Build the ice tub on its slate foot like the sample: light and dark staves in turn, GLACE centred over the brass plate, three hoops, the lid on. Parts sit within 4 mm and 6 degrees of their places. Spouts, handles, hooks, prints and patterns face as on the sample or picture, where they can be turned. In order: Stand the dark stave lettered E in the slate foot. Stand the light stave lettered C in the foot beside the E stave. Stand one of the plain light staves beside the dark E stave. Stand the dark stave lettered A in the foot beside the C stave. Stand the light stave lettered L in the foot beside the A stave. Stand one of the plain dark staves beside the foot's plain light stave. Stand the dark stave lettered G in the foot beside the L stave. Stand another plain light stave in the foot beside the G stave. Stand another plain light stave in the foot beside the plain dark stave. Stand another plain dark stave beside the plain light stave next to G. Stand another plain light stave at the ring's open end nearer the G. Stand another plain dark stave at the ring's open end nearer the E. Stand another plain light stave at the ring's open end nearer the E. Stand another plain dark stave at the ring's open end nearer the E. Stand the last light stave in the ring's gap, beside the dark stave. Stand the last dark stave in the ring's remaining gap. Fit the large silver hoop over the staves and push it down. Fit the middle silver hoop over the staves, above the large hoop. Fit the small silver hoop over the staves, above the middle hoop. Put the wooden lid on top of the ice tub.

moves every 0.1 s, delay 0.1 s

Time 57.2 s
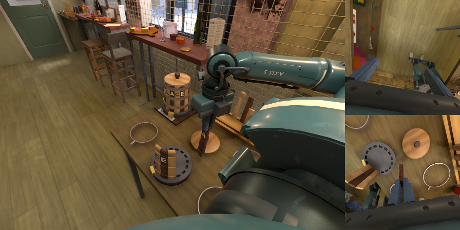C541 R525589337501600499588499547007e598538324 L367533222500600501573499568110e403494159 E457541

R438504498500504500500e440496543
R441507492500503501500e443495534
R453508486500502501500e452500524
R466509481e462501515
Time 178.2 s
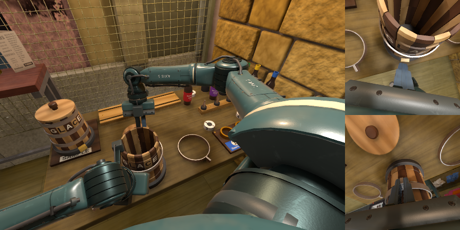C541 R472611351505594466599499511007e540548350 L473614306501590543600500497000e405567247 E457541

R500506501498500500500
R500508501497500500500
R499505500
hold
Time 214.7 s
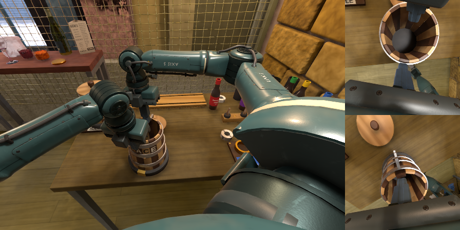C541 R478594352511599489597487477000e547542351 L472596326504598520597501476000e417551262 E457541

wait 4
R500501501
hold
R500501501
hold
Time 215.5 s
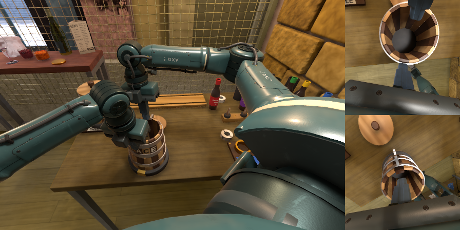C541 R478591351511599489597487477000e547541351 L472597326504598520597501476000e417551262 E457541

hold
R499495509500500501540 L497499491
R499491521501500501540 L493495481
R499491538503501502540 L486489471499500500500
R499494551504501503540e495494501 L478487464499500500540
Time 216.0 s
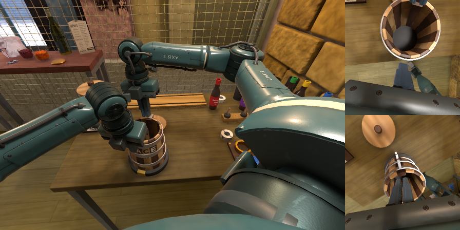C541 R478589356510599489597488477009e546540351 L471596322504598520597501476000e414551259 E457541

R498499559504501504532e491494502 L471487461498500501540
R498505560505502504500 L468488460497500501540
R498518555505502504500 L466488460497499500540
R498532546505501503500 L466488460497499500540
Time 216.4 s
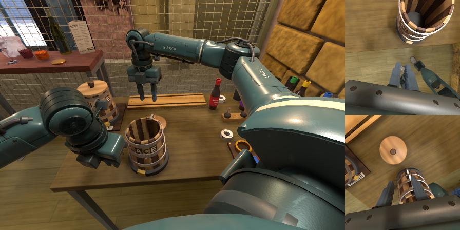C541 R477589379505600494597494475045e543538351 L460590306504598518597501476016e400550249 E457541

R498547528504501502500 L466488460497500500535
R499557511503501502500 L466488461497500501500e474493461
R499559501 L468489463497499501500e477491461
R500556500 L470490465497499501500
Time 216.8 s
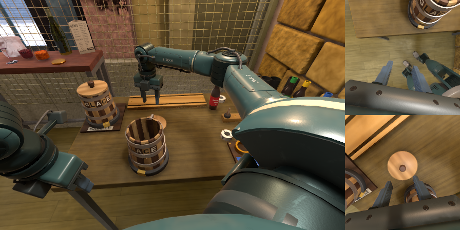C541 R477607392501600499596499473050e538545351 L446586290504599515597500477052e388549233 E457541

R499542500 L477493474
R499528500 L485495483
R500514500 L493497491
L498499497499500500500
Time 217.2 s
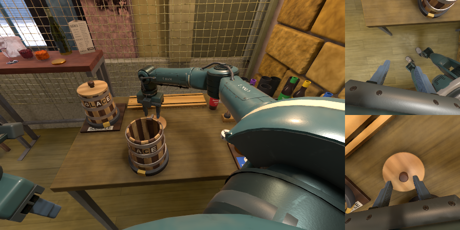C541 R477625392501600500596499473050e536553350 L435582278503599512598500478060e382546219 E457541

hold
hold
hold
hold
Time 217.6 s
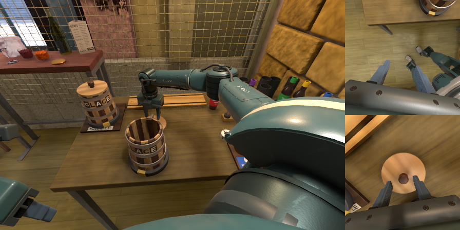C541 R477626392501600500596500473050e535554349 L435582277503599512598500478060e382546219 E457541

R500499500
R500499499
hold
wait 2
R501508500
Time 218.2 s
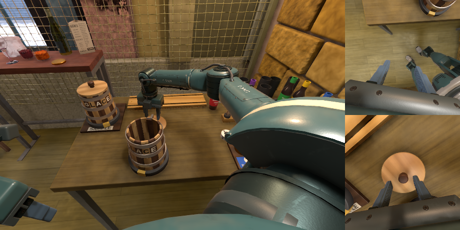C541 R477626392501600500596500473050e536554349 L435582277503599512598500478060e382546219 E457541

R502516499
R502519499
R500517500
R500510500
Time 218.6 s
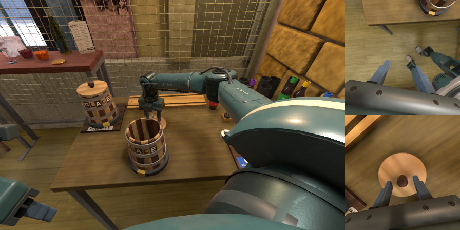C541 R477631392501600500596499473050e535556349 L435582277503599512598500478060e382546219 E457541

R500504500
hold
hold
R500500500499500500460
R500500500499500500460
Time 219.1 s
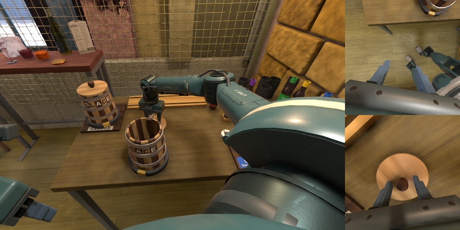C541 R477634392501600500596500473050e534557349 L435582277503599512598500478060e382546219 E457541

R500500500500500500460
R500500500500500500460
hold
hold
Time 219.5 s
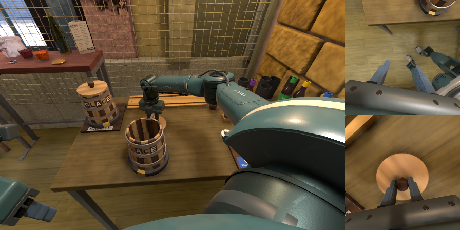C541 R477634392501600499596499473026e534557349 L435582277503599512598500478060e382546219 E457541

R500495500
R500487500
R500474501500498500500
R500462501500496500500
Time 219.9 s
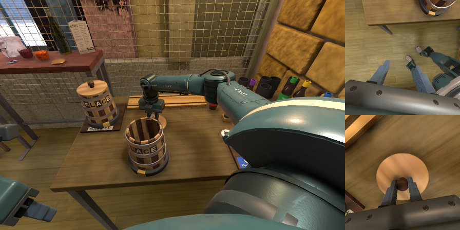C541 R477632392501600499596499473025e535556349 L435582277503599511598500478060e382546219 E457541

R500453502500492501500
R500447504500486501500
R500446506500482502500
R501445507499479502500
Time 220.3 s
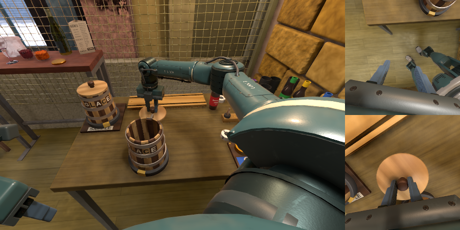C541 R477613393500600499599500485026e538548350 L435582277503599512598500478060e382546219 E457541

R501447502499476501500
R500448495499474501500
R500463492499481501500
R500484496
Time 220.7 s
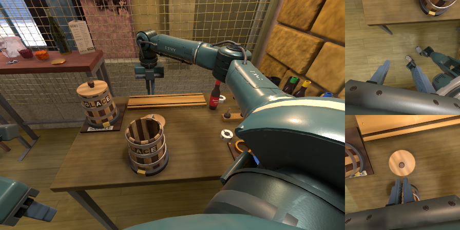C541 R477590393497600498598503519001e539539351 L435582277503599511598500478060e382546219 E457541

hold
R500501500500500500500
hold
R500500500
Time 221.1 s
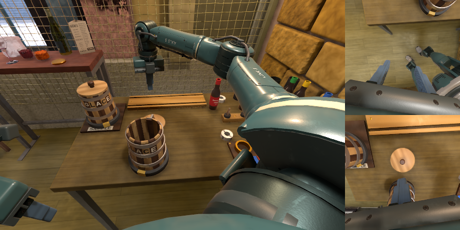C541 R477586392497600497596504526000e540538351 L435582277503599511598500478060e382546219 E457541

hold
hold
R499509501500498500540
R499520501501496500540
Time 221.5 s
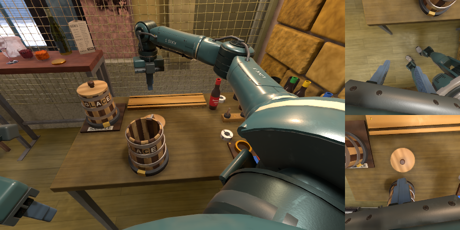C541 R477586392497600497596504526000e540538351 L435582277503599512598500478060e382546219 E457541

R498534502501492499540
R497545503502489498540
R497551503502487498534
R498552502502488498500
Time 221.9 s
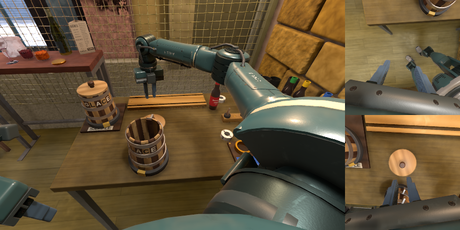C541 R477599393499600498593502537026e538543351 L435582277503599512598500478060e382546219 E457541

R499550501501492499500
R499546501
R500535501
R499523500
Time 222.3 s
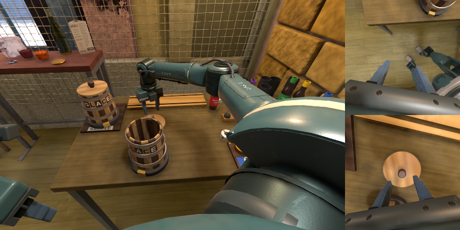C541 R476621394501600499588499548051e534552350 L435582277503599512598500478060e382546219 E457541

R500511500
hold
hold
hold
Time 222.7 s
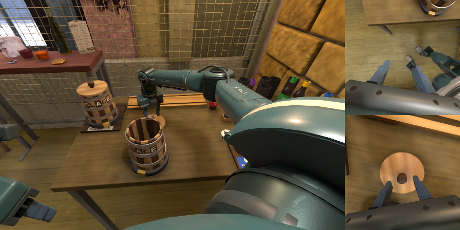C541 R476627394501600500588500548051e533555349 L435582277503599512598500478060e382546219 E457541

R499507500500499500500
R499516500
R499519499
R500517500
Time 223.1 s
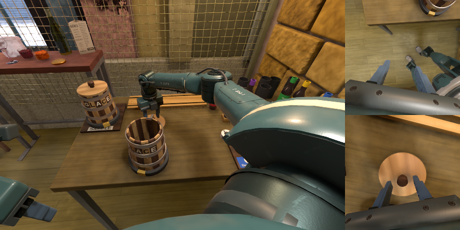C541 R476631394501600500587500549051e532556349 L435582277503599512598500478060e382546219 E457541

R500510500
hold
hold
hold
R500500500500500500460
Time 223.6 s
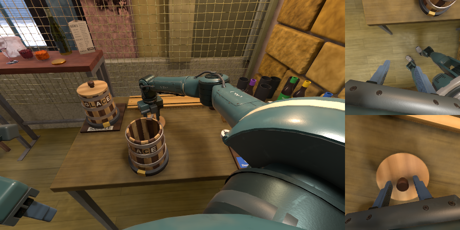C541 R476635394501600500587500549051e531558348 L435582277503599512598500478060e382546219 E457541

R500500500500500500460
R500500500500500500460
R500500500500500500460
hold
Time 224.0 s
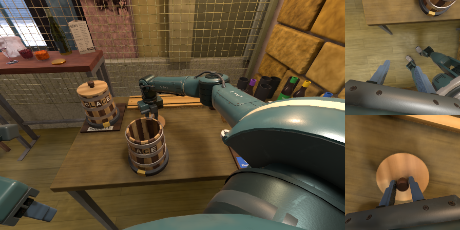C541 R476635394501600500587499549027e531558348 L435582277503599512598500478060e382546219 E457541

hold
R500495500
R500486500
R499472500
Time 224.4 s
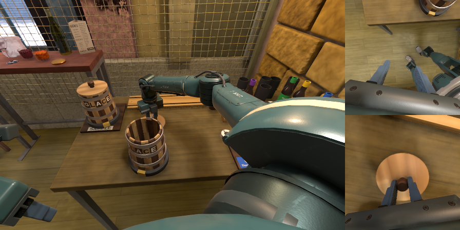C541 R476633394501600500587499549025e531558348 L435582277503599511598500478060e382546219 E457541

R498458498
R496448497
R494444495
R493443493500497500500
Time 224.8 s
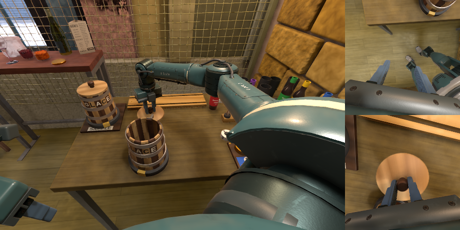C541 R474615393501600500587500549025e534551350 L435582277503599512598500478060e382546219 E457541

R491443492500492501500
R492445487500485502500
R494448477499478503500
R499460465499473503500
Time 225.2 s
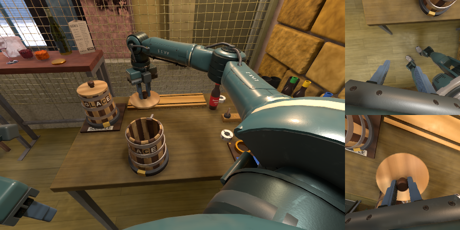C541 R471591388499600500578501562025e536541351 L435582277503599511598500478060e382546219 E457541

R503474454499470503500
R507487446499470503500e527494497
R509494443498470503500e526498498
R510500443498474502500e521501497
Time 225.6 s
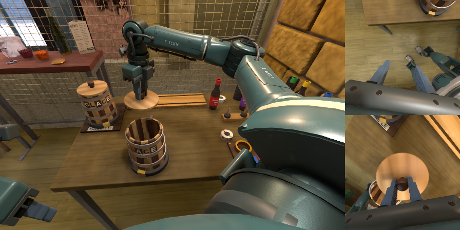C541 R473581368494600497545505589025e546537351 L435582277503599511598500478060e382546219 E457541

R509504446498479501500
R507506453498486501500
R505509467
R503512479
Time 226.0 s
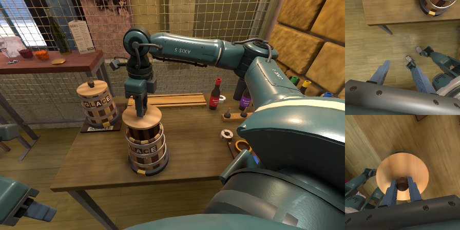C541 R476582347493600494519507598025e553538350 L435582277503599512598500478060e382546219 E457541

R501514489499500500500
R500511495
R500505499
hold
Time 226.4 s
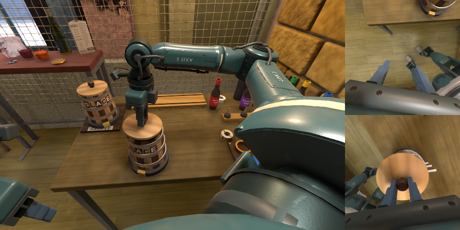C541 R477587342494600493519508598025e554540349 L435582277503599512598500478060e382546219 E457541

R500500500
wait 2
R500501500500500499500
R499502500499500499500
R499504500499500499500
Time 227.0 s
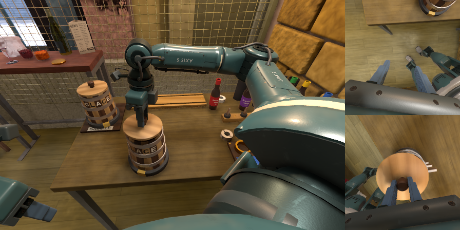C541 R477587343494600493519508598025e554540349 L435582277503599512598500478060e382546219 E457541

R500505501
R502503504
R503501506501500499500
R501501504503500497500
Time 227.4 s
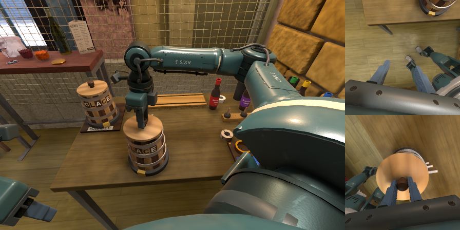C541 R477589343495600492519509598025e554541350 L435582277503599512598500478060e382546219 E457541

R500503502505500495500
R499504501505500495500
R499505500504500496500
R499506500
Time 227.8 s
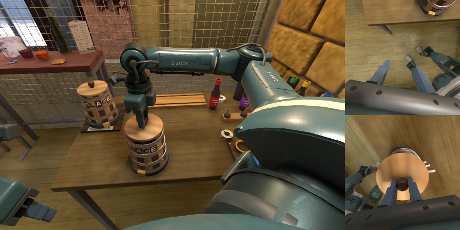C541 R477590344501600497519503598025e551541350 L435582277503599512598500478060e382546219 E457541

R500507500
hold
hold
R500509501
R500510501
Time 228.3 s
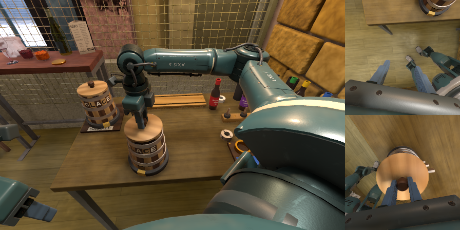C541 R476590344502600499520500598025e550541351 L435582277503599512598500478060e382546219 E457541

R501511500
R501512500
R501513500499500499500
hold
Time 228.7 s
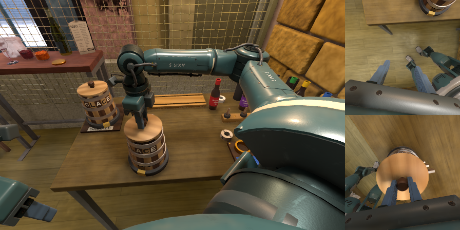C541 R476590344501600500520500598025e550541351 L435582277503599512598500478060e381546219 E457541

hold
R501505501
R501498500500499500500
R500497501500494500500
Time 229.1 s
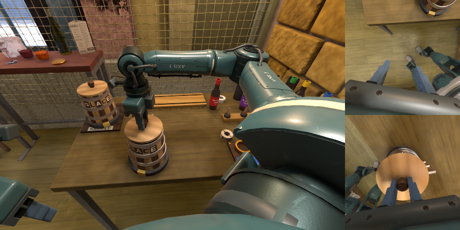C541 R477592344502600499520501598025e550541350 L435582277503599512598500478060e382546219 E457541

R500498501500491500500
R500499501500499500500
R500501500500509500500
R500502500
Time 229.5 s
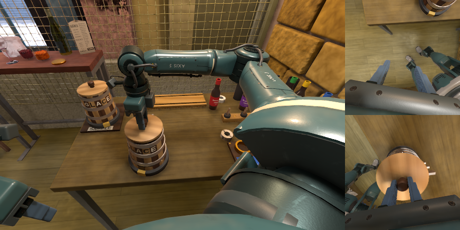C541 R477591344502600498516501599025e550541350 L435582277503599512598500478060e382546219 E457541

R500502500500501500500
hold
hold
R500501500500500500500
hold
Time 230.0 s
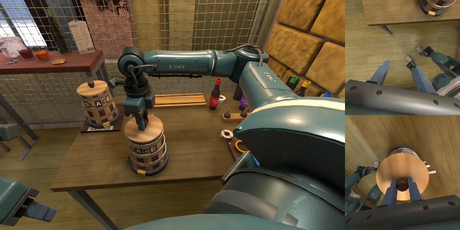C541 R477592344502600499520501598025e550541350 L435582277503599512598500478060e382546219 E457541

hold
R500500501
R500500501500500500535
hold
hold
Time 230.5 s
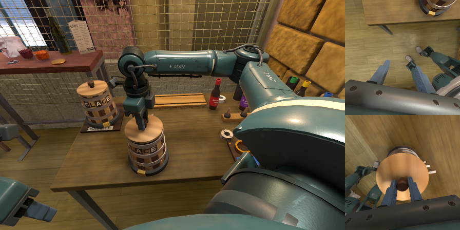C541 R477592344502600499520501598030e550541350 L435582277503599512598500478060e382546219 E457541

hold
hold
hold
R500499500
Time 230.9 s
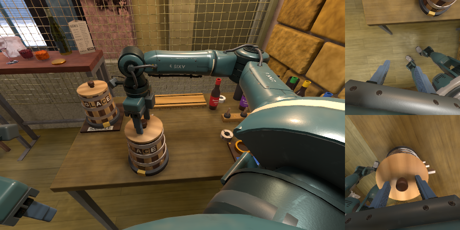C541 R477592344502600499520501598060e550541350 L435582277503599512598500478060e382546219 E457541

R500495500
R500489500
R500477499
R500465499
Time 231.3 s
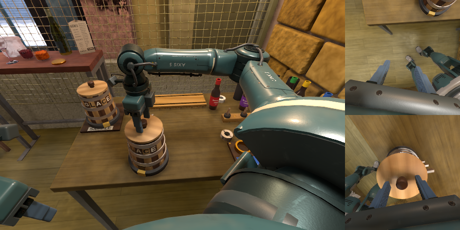C541 R477590344502600499520500598060e550541350 L435582277503599512598500478060e382546219 E457541

R500456500e494479500
R500452500e494479500
R501460499e495484500
R501472499e496485499
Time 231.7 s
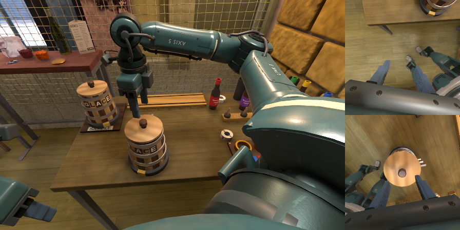C541 R477572344502600499520500598060e548533350 L435582277503599512598500478060e382546219 E457541

R500486500e498489499
hold
hold
hold
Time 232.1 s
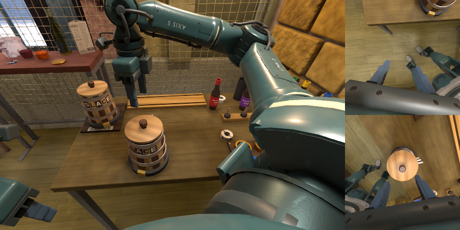C541 R477564344502600499520501598060e547529350 L435582277503599512598500478060e382546219 E457541

hold
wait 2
R500501500
hold
hold
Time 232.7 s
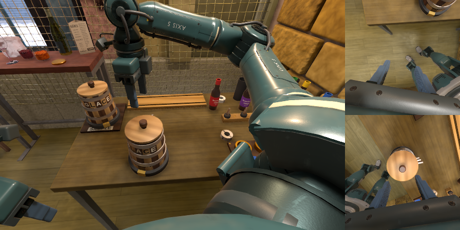C541 R477565344502600499520501598060e547529350 L435582277503599512598500478060e382546219 E457541

hold
R500510500500500500485 L506506506501500500460
R500521500 L513513514503500499460
R500535501 L522521523505500499460
R500544501 L528526529507501499460
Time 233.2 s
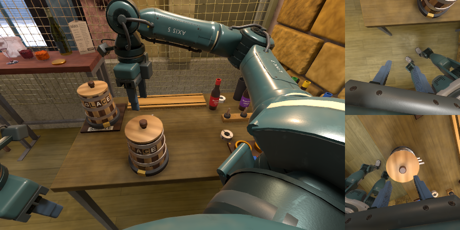C541 R477569344502600499520501598049e548531350 L437585280503599513598500478048e383548221 E457541

R500543500500500501500 L532529533508501498461
R500536500 L532530534510501497500
R500526500 L532530534511500497500
R500519500 L532531534511500498500
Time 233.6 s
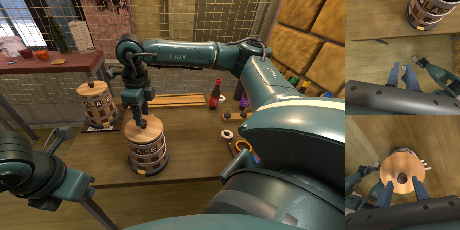C541 R477586344501600499520501598045e550538350 L450597293506597524597500477012e389557232 E457541

R500510500 L532530534510501498500
L532530534509501498500
R500500500 L528527536507500498500e524516520
L523522536506500499500e524511520
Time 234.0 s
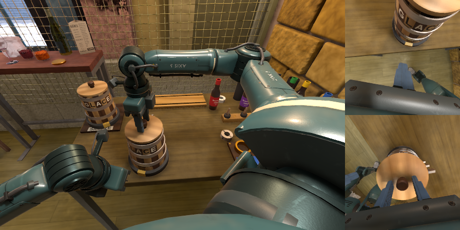C541 R477592344501600499520501598045e551540350 L464610308509592538597500476000e399567241 E457541

L515516531e520507516
L508509522
L502503512
hold
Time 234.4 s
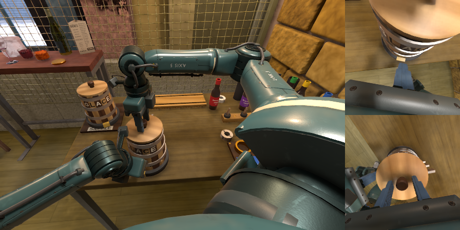C541 R477591344501600499520501598045e550540350 L471617321510590542597501476000e408570248 E457541

hold
hold
R500500500500500500460 L499504504
R500500500500500500460 L499508508
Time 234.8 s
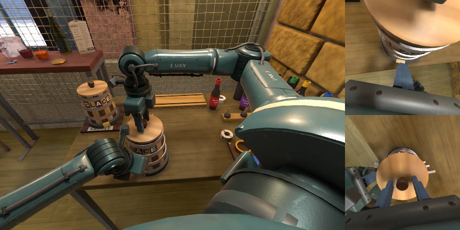C541 R477591344501600499520501598045e551540350 L471617322510590543597501476000e409570249 E457541

R500500500500500500460 L501508508
R500500500500500500467 L501506506
L501506503
L501507501
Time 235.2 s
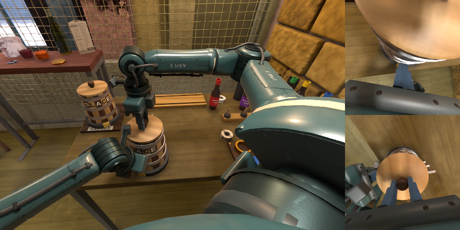C541 R477591344501600499520501598025e551540350 L471620325510590543597501476000e411571250 E457541

R500501500 L500507500
L500506500
L500507500
R500502501 L500508500
